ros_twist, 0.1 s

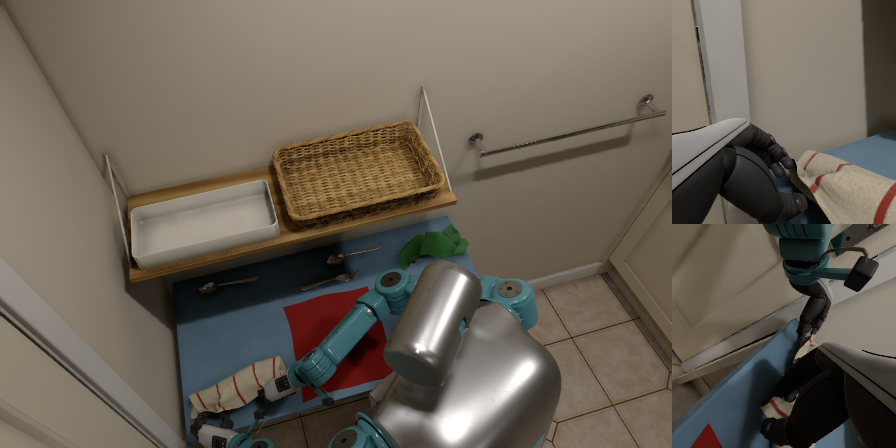R 403 224 37, 29 -12 -95, 38 93 0, 33, tips 15 23 124, 21 71 125, 4 71 125. L 466 398 38, 68 -23 -70, -53 -81 -25, 32, tips 15 -24 124, 21 -70 125, 4 -70 125. Base. Camera -86 397 1386, 48 -39 -79, -67 -75 -3

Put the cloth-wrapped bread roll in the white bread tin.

right_twist: {linear: {x: -0.043, y: -0.020, z: 0.028}, angular: {x: 0.12, y: 0.18, z: -0.17}}
right_gripper: {position: 0.038}
right_thumb: {thumb_x: 0.000, thumb_y: -0.018, thumb_z: 0.000}
right_index: {index_x: 0.000, index_y: 0.018, index_z: 0.000}
right_middle: {middle_x: 0.000, middle_y: 0.016, middle_z: 0.000}
left_twist: {linear: {x: -0.047, y: 0.007, z: 0.030}, angular: {x: 0.03, y: 0.19, z: 0.00}}
left_gripper: {position: 0.037}
left_thumb: {thumb_x: 0.000, thumb_y: 0.026, thumb_z: 0.000}
left_index: {index_x: 0.000, index_y: -0.016, index_z: 0.000}
left_middle: {middle_x: 0.000, middle_y: -0.009, middle_z: 0.000}
cmd_vel: {linear: {x: 0.000, y: 0.000}, angular: {z: 0.00}}
